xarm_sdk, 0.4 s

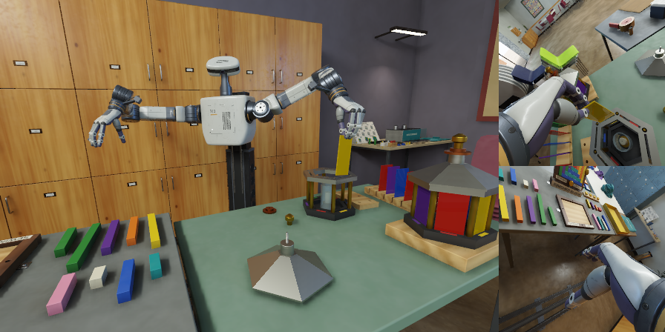R 601 -271 282, 0 0 -100, 100 0 0, 96, tips 15 -12 123, 21 106 124, 4 106 125, -13 107 122, -28 104 102. L 442 635 293, 11 -1 -99, -71 -70 -7, 0, tips 15 -38 124, 23 -53 125, 7 -52 126, -10 -42 56, -22 -42 51. Base. Camera 1306 611 368, -91 -35 -21, -35 93 -4
right.set_servo_cartesian([601.5, -270.9, 282.1, -180.0, -0.1, 90.0])
right.set_gripper_position(850)
right.move_thumb(15.0, -12.0, 123.1)
right.move_index(21.1, 105.6, 124.2)
right.move_middle(4.0, 106.3, 125.3)
right.move_ring(-12.5, 106.7, 121.6)
right.move_little(-28.1, 104.4, 102.2)
left.set_servo_cartesian([442.2, 634.9, 293.1, -176.0, -4.8, -45.4])
left.set_gripper_position(0)
left.move_thumb(15.1, -38.4, 124.3)
left.move_index(23.4, -53.0, 125.0)
left.move_middle(7.0, -52.2, 125.5)
left.move_ring(-10.5, -42.2, 56.1)
left.move_little(-21.9, -41.5, 51.3)
base.move(0.0, 0.0, 0.0)

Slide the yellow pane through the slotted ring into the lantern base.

right.set_servo_cartesian([601.1, -270.5, 282.6, -180.0, 0.0, 90.0])
left.set_servo_cartesian([436.7, 640.1, 285.3, -176.3, -5.7, -46.0])
left.move_thumb(17.1, -53.4, 118.3)
left.move_index(22.2, -47.4, 122.8)
left.move_middle(5.9, -44.2, 121.7)
left.move_ring(-10.7, -42.4, 55.7)
left.move_little(-21.2, -40.6, 52.0)
base.move(-0.1, 0.1, 0.0)
